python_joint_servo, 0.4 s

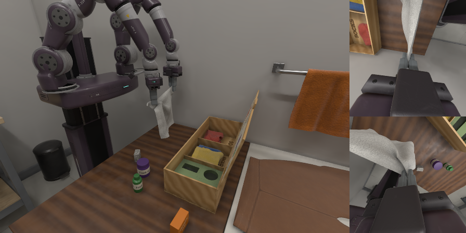R joints -44 29 9 112 2 28 -6, 328 72 272, 1 3 -100, 74 -67 -2, 6. L joints 14 -2 36 118 0 28 -105, 323 257 293, 0 0 -100, -100 1 0, 7. Torso joints 846. Base. Camera 793 -530 532, -46 79 -41, 87 50 -1
right.servo_j([-0.761, 0.498, 0.160, 1.961, 0.039, 0.491, -0.113])
right.gripper.move(0.006)
left.servo_j([0.250, -0.030, 0.623, 2.064, -0.001, 0.480, -1.826])
left.gripper.move(0.007)
torso.move(0.846)
base.move(0.000, 0.000, 0.000)

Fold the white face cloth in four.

right.servo_j([-0.780, 0.500, 0.159, 1.960, -0.040, 0.517, -0.034])
right.gripper.move(0.004)
left.servo_j([0.242, 0.018, 0.665, 2.045, -0.001, 0.400, -1.813])
left.gripper.move(0.004)
